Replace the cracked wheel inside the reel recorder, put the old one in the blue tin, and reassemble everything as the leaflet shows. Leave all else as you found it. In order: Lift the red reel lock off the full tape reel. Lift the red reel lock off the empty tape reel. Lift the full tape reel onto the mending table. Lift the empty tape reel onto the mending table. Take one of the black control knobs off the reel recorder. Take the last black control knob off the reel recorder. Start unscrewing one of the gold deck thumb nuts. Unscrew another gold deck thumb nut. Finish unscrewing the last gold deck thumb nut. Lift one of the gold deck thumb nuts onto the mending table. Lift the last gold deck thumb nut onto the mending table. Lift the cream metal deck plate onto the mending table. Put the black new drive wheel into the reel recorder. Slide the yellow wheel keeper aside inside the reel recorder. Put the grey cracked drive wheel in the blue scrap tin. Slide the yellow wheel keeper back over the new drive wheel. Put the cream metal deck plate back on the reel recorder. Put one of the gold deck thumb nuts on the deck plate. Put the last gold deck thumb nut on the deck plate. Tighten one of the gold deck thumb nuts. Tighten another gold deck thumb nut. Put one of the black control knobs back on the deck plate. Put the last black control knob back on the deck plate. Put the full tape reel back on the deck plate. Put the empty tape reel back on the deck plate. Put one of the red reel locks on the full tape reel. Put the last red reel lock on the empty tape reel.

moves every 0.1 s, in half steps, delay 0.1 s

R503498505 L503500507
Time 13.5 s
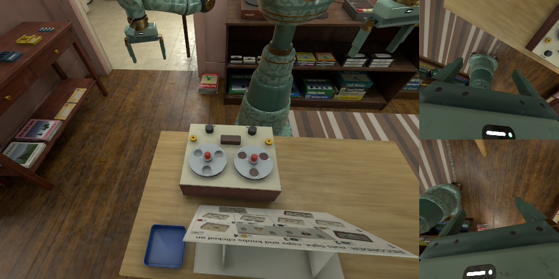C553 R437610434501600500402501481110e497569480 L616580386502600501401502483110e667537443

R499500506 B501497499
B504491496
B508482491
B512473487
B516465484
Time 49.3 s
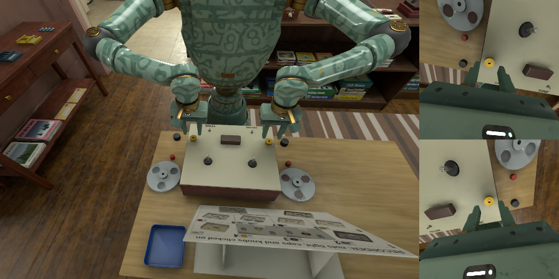C553 R483634356500600500400500507040e419570389 L551634351500600500400500507040e616567379

R498516500 L500514502
R498528502 L500528502
R500534502 L500534502
R500534500 L497534504
R500524500 L500524502
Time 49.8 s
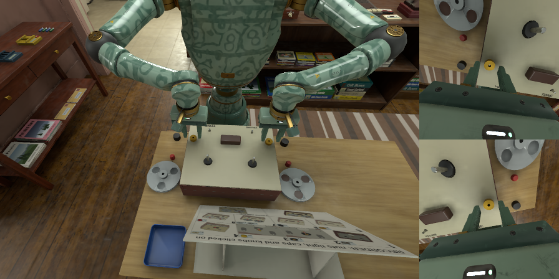C553 R483640356500600500400500507040e420575390 L550641351500600500400500507040e616572379

R500512502 L500514500
R500506502
hold
hold
R500498500500500500470 L500500502500500500470
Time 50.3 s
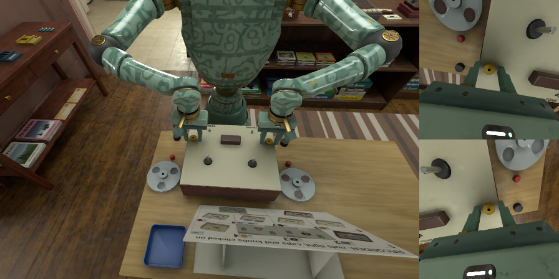C553 R483643356500600500400500507040e420576390 L550644351500600500400500507040e615573380

hold
hold
hold
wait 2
R500500500500452500500 L500498500500454500500
R500500500500406500500 L500500500502408500500
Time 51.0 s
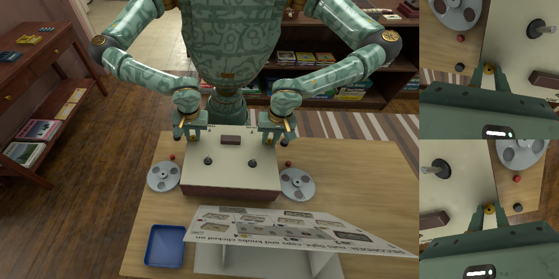C553 R483643356500600500400500503025e420577390 L550644351500600500400500502025e615572379

R500500500500390500500 L500500500502390500500
R500500500500390502500 L500500500500404500510
R500500500500390502500 L500500500500482500508
R500500500500390502500 L500498500500566500500
R500500500500390502500 L502498502500604500500
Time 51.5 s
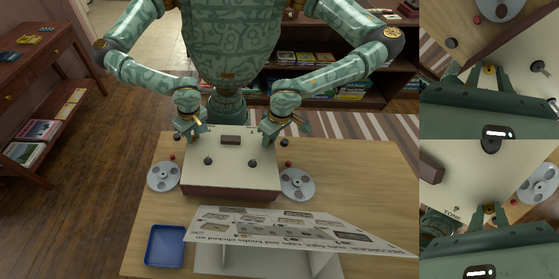C553 R483643356500600500447500415025e420580392 L550644351500600500414500450033e615571379

R500500500500390502500 L502500502500612500500
R500500500500390502500 L500500500500610500500
R500500500500390502500e503520507 L500498500498610500500
R500500500500390502500 L500498500498610500500
R500500500500390500500 L500500500498610498500
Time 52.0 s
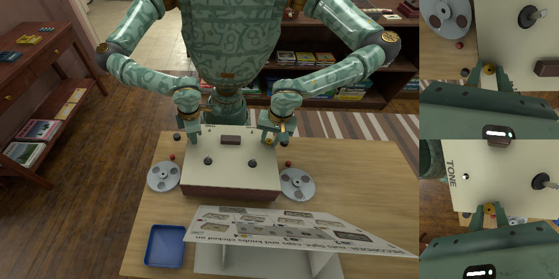C553 R483643356500600500546500411025e420584393 L550644351499600500413500549033e616574380

R500500500500390500500 L500500500500610498500
R500500500500390502500 L500500502500610500500
R500500500500388502500 L500500500500610500500
R500500500502390502500 L502500500498610500500
R500500500502390502500 L500498500498610500500
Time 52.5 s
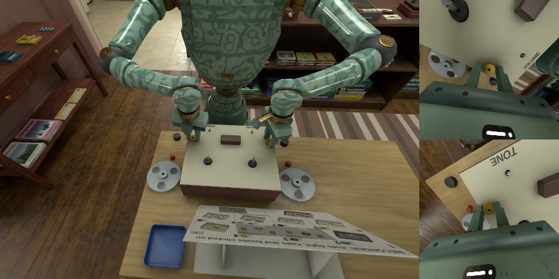C553 R483643356500600500600500496025e421587394 L550644351500600500499499600033e616578381

R500500500500390502500e505518507 L500500502498612498500
R500500500500390502500 L500500500498610498500
R500500500500404502510 L500498500500610500500
R500500500500482502508 L500498500500610500500
R500500500500566500500 L502500500498610500500
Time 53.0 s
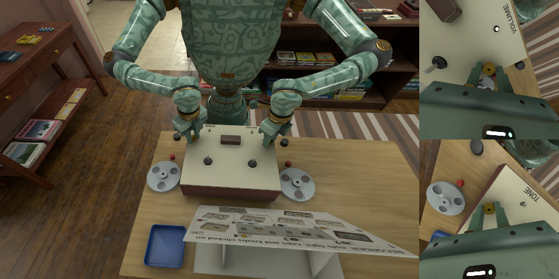C553 R483643356500600500565500576035e422590395 L550643351500600500586500551033e615581382

R500500500498604500500 L500500502498610500500
R500498502498610500500 L500500502500610498500
R500498502500610500500 L500498500500610500500
R500500500500610500500e498492498 L502500500500610500500
R500500500500610500500 L502500500498610500500
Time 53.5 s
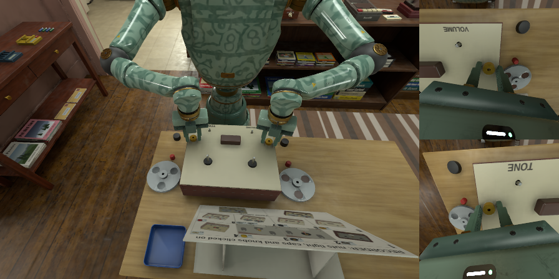C553 R483643356500600500600500490033e421587394 L550644351500600501587501451033e615584383

R500498502498610500500 L500498502498596500484
R500498502498610500500 L500498502500518500500
R500498500500610498500 L500500498500434500500
R500500500500610498500 L500498498500396500500
R500500500500610500500 L500498498500388500500
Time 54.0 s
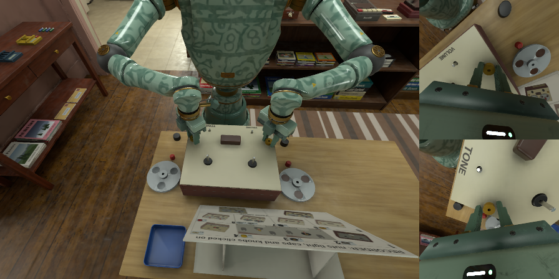C553 R483643356500600500541500409033e420583393 L550644352500600500578500437025e615584383

R500500500500610500500 L500498498500386500500
R500498500500610500500 L502498498500386502500
R500498500500610500500 L502498498500388502500
R500498500498610498500 L502498498500388500500
R502500502498610498500e498494498 L502498498500388500500
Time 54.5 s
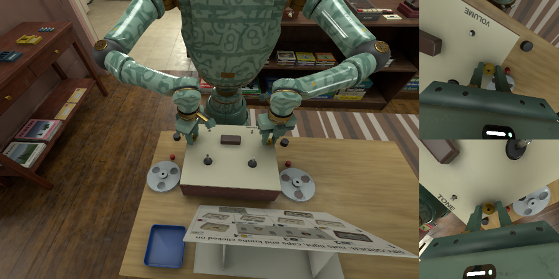C553 R483643356500600500442500419033e420579391 L550644352500600500593500536025e615580382

R500500502500610500500 L502498498500388502500
R500498500500610500500 L502498498500388502500
R502498500500610498500 L502498498500386500500
R502498502500610498500 L502498500500386500500
R500498500500610500500 L502498500500388500500
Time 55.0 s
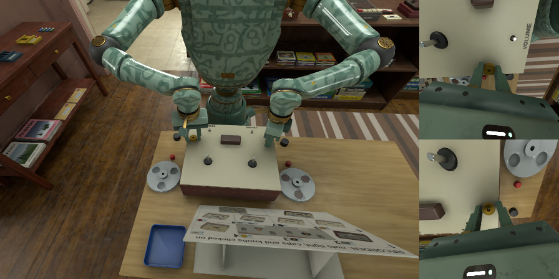C553 R483643356500600500400500509033e420575390 L550644351500600500515500599025e615577381

R500500500500610500500 L504498501502388500500
R502500502498596500484 L504498501502388502500
R502498502498518500500 L502498500500388500500
R500498500500434500500 L502498502502388500500
R500498502502396500500e497520508 L502498502502388500500
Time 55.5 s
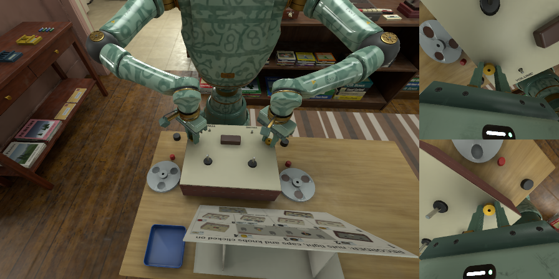C553 R483643356500600500421500562025e420574389 L550643351500600500422500562025e615573380

R500498502500390500500 L502500502502388500500e502496500
R500498502500390500500 L502500502500388502500
R500498502500390502500 L502500502500390502500
R500498502502390502500 L502500502502390502500
R500498502502388502500 L500498502502404502510
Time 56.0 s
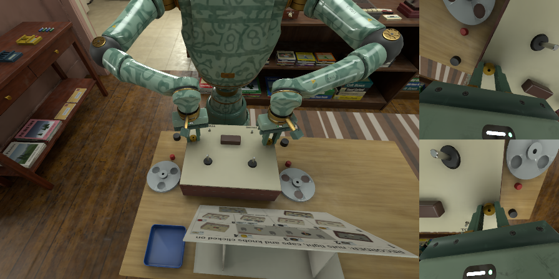C553 R483643356500600500407500463025e420578391 L550643351500600500407500463025e615571379

R500498502500388502500 L500500502500482500508
R498498502500390502500 L500500502500566500500
R498498502500390502500 L500498502500604500500
R498498502500390502500 L500498502498610500500
R498498500500390502500 L500498502498610500500
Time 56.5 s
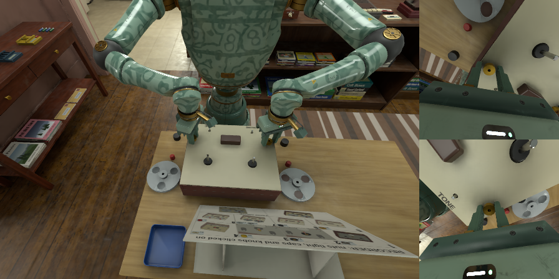C553 R483643356500600500486500401025e420582392 L550644351500600500401500488033e615572379

R498498500500390502500e503518507 L500498502500610500500
R498498500500390502500 L500500500500612500500
R498498500500390502500 L500500500498612498500
R498498500500390502500 L500500500498610498500
R498498500500390502500 L500498500500610500500
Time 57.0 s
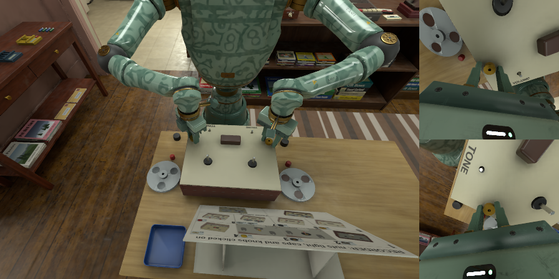C553 R483643356500600500578500438025e421586394 L550643351500600500441500581033e616576380

R498498498500390502500 L500498500500610500500
R498498498500390502500 L500500502498610500500
R498498498500390502500 L500500500498610500500
R498498498500390502500e505518505 L500500500498610498500
R500498498500390502500 L500500500498610498500
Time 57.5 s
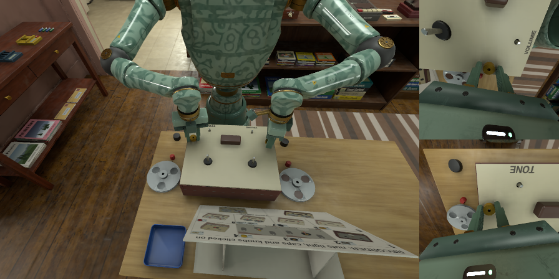C553 R483643356500600500593500536025e421589395 L550643351500600500540500592033e616579382

R500498498500396502500 L500500500500602500500
R500498498498436500500 L500498500500564500500
R500498498498478500500
hold
hold
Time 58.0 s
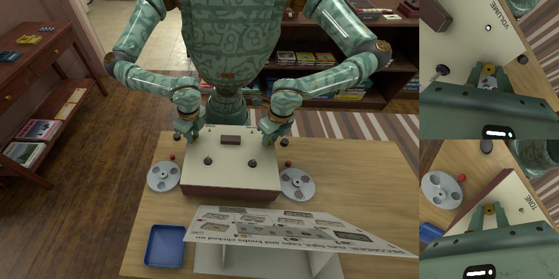C553 R483643356500600500556500583025e422591396 L550643351500600500585500553033e616580382

R500498498498548500510 L500500500500546500500
R500498498498594500508 L500500500500594500500
R500498498498610500500 L500500502500610500500
R502498502500612500500 L502500502498610500500
R502498502500612500500 L500498500498610500500
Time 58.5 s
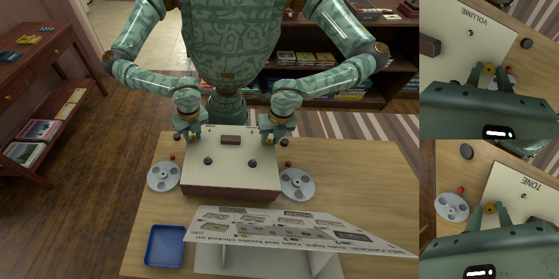C553 R483643355500600500595500532033e421588394 L550644351500600501600500490033e615583383

R500498502498610500500 L502500500498610498500
R498500502498610500500e496492499 L500500500500610500500
R500500500500610498500 L500498502500594500484
R500500500500610498500 L500498502500516500500
R500498500500610500500 L500500502500434500500
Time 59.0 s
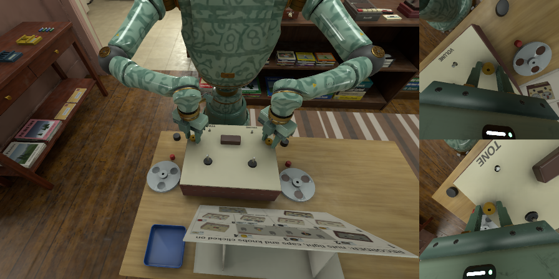C553 R483643356500600500575500434033e420585393 L550643351500600500554500416025e615585384

R500498502500610500500 L502500500500396500500
R500498500500610500500 L502500500500390500500
R500500500500610500500 L502500498500390500500
R502498500498610500500 L502500498500388500500
R502498502498610500500 L502500498500388502500
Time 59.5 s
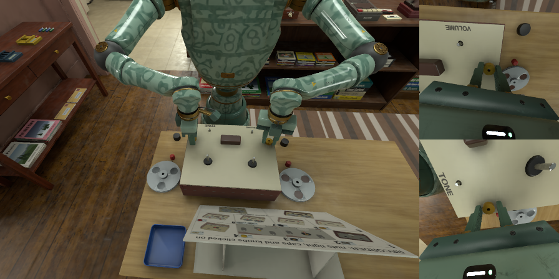C553 R483643356500600500480500402033e420580392 L550643351500600500600500496025e615581382

R500498500500610498500 L502500498500390502500
R500500500500610498500e498494498 L502500498500390500500
R502500500500610500500 L502500500500390500500
R502498500500610500500 L502500500500390500500
R500498500498610498500 L502500500500388502500
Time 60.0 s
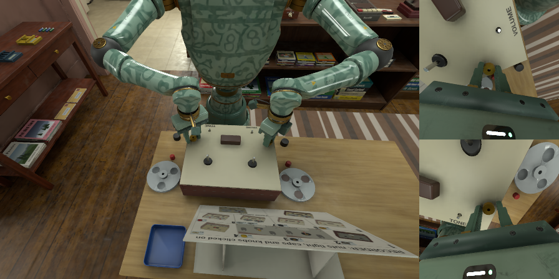C553 R483643356499600500405499468033e420577390 L550643351500600500554500584025e615578381

R500498502498610498500 L502500500500388502500
R500500502500610498500 L502500500502390500500
R502498500500610500500 L502500500502390500500
R502498500500596500484 L502500500502390500500
R500498500500518500500 L502500500502390500500
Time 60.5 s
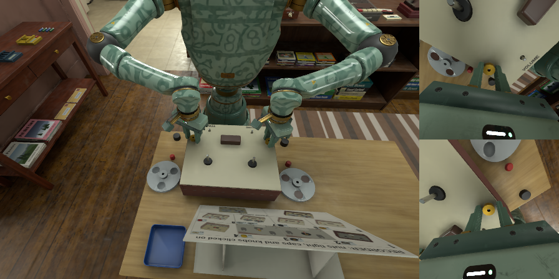C553 R483643356500600500424500565033e420573389 L550643351500600500453500588025e615575380

R500500500500434500500 L502500502500390500500
R500500500500396500500 L502500502500390502500
R500500500500388500500 L502500502502390502500
R500500500500388500500 L502500502502390502500
R500500502500390502504e501520506 L502500502502390500500
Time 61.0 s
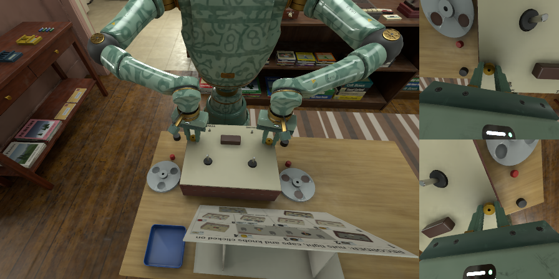C553 R483643356500600500400500504024e420576390 L550643351500600500400500504025e615571379

R500500502502390502500 L500500502502390500500e500494500
R500500502502390502500 L500500502500404502510
R500500500500390502500 L500500502500482500508
R500500500500390500500 L500498502500566500500
R500500500500390500500 L500498502500604500500
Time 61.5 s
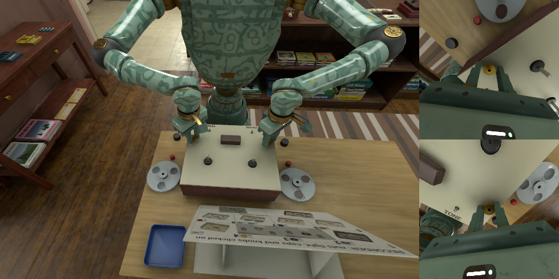C553 R483643356500600500446500416024e420580392 L550643351500600500414500450033e615570379

R498500500500390502500 L500498500500610500500
R498500500500390502500 L500500500500610500500
R498500500500388502500e503520507 L500500500498610500500
R498500500500388502500 L500500500498612500500
R498500500500390500500 L500498500498610498500
